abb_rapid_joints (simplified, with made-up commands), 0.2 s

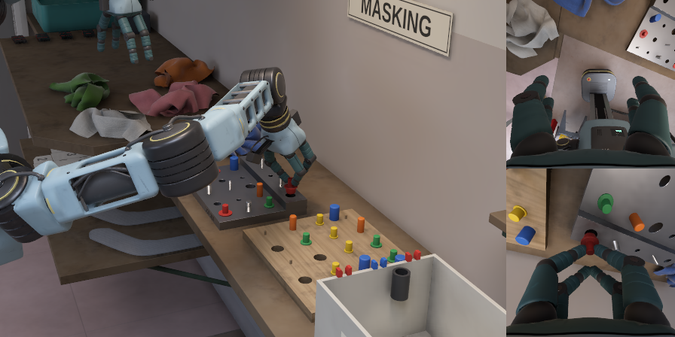R joints 124 52 -117 86 -82 69 117, 608 -305 79, 43 3 -90, -8 100 0, 6, tips 18 -12 130, 19 11 131, -19 5 131, -19 -6 131. L joints 148 5 -134 51 -27 107 -59, 487 103 271, 0 0 -100, 0 -100 0, 112, tips 19 66 131, 19 -66 131, -19 -66 131, -19 66 131. Torso joints 473. Base. Camera -341 -1242 667, 61 68 -40, 75 -67 0
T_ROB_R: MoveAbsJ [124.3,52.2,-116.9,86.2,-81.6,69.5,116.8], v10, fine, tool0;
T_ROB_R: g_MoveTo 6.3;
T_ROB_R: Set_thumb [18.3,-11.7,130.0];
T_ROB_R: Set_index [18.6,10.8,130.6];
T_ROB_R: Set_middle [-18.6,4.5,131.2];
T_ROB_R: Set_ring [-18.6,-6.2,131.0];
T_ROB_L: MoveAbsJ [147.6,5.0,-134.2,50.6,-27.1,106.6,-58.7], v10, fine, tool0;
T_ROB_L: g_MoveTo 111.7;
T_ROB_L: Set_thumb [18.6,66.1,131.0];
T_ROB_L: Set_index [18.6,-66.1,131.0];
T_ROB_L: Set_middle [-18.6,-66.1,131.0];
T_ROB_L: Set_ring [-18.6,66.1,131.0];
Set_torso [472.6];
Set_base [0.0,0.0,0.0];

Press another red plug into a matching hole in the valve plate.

T_ROB_R: MoveAbsJ [123.9,52.1,-116.8,86.1,-81.6,69.0,116.7], v20, fine, tool0;
T_ROB_R: g_MoveTo 0.0;
T_ROB_R: Set_thumb [18.3,-3.7,127.0];
T_ROB_R: Set_index [18.6,-3.2,124.2];
T_ROB_R: Set_middle [-18.6,-11.6,122.8];
T_ROB_R: Set_ring [-18.6,10.5,122.1];
Set_base [0.0,0.2,0.0];
